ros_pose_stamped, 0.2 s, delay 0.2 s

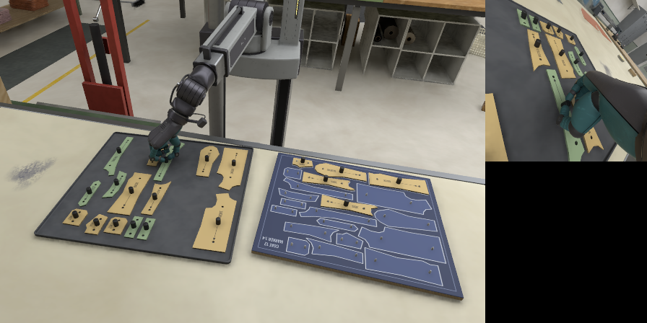R 650 -174 10, 0 0 -100, 68 -73 0, 0, tips 18 34 104, 19 59 104, 6 35 84, -8 31 76, -17 32 68. Base. Camera 1451 154 685, -78 -8 -62, -14 99 4
pose: {position: {x: 0.6504, y: -0.1737, z: 0.0095}, orientation: {x: -0.931, y: -0.365, z: -0.002, w: 0.000}}
gripper: {position: 0.0000}
thumb: {thumb_x: 0.0176, thumb_y: 0.0343, thumb_z: 0.1035}
index: {index_x: 0.0189, index_y: 0.0586, index_z: 0.1036}
middle: {middle_x: 0.0064, middle_y: 0.0350, middle_z: 0.0838}
ring: {ring_x: -0.0085, ring_y: 0.0309, ring_z: 0.0763}
little: {little_x: -0.0174, little_y: 0.0315, little_z: 0.0678}
base: {forward: 0.0000, left: 0.0000, turn_left: 0.000}

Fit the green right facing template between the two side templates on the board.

pose: {position: {x: 0.6509, y: -0.1738, z: 0.0162}, orientation: {x: -0.931, y: -0.365, z: -0.002, w: 0.000}}
thumb: {thumb_x: 0.0181, thumb_y: 0.0369, thumb_z: 0.1021}
index: {index_x: 0.0199, index_y: 0.0541, index_z: 0.1017}
middle: {middle_x: 0.0064, middle_y: 0.0329, middle_z: 0.0776}
ring: {ring_x: -0.0084, ring_y: 0.0293, ring_z: 0.0702}
little: {little_x: -0.0163, little_y: 0.0307, little_z: 0.0624}
